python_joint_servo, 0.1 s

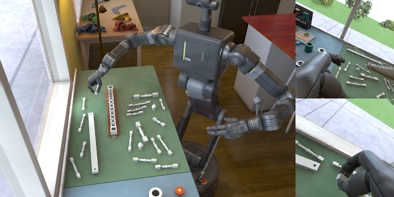R joints -25 66 17 113 36 -67 72, 374 -512 932, 12 12 -99, 66 -75 -1, 10, tips 15 35 124, 23 60 125, 5 59 125, -10 41 57, -21 40 52. L joints -6 61 14 105 120 -66 8, 365 297 1076, -22 -84 -50, -97 25 0, 96, tips 15 12 123, 23 -106 124, 6 -106 125, -10 -40 66, -22 -39 60. Torso joints 377. Base. Camera 1283 581 1893, -64 -48 -59, -60 80 0
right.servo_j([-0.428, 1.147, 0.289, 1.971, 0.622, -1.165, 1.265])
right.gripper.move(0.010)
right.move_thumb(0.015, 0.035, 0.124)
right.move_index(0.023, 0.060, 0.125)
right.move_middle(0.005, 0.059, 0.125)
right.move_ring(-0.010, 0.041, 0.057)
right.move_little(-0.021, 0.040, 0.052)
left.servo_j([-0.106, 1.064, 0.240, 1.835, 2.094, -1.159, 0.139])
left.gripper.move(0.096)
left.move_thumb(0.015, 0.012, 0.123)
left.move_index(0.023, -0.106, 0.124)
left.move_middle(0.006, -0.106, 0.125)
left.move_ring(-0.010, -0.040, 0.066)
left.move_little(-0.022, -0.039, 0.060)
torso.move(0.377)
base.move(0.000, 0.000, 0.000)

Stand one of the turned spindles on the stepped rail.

right.servo_j([-0.631, 1.014, 0.674, 2.059, 0.796, -1.139, 1.118])
right.gripper.move(0.000)
right.move_thumb(0.016, 0.054, 0.117)
right.move_index(0.022, 0.050, 0.122)
right.move_middle(0.005, 0.050, 0.121)
right.move_ring(-0.011, 0.042, 0.056)
right.move_little(-0.021, 0.041, 0.051)
left.move_little(-0.021, -0.039, 0.059)
